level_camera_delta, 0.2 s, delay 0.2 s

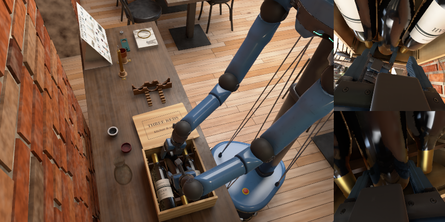R 16 1209 649, -25 97 -7, -93 -26 -26, 73. L 55 1110 505, -18 75 64, -96 0 -28, 78. Base. Camera 1264, 0 79 61, 100 0 0

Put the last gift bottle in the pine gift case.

R500500500500500500515 L500500500500500500500 B500500500
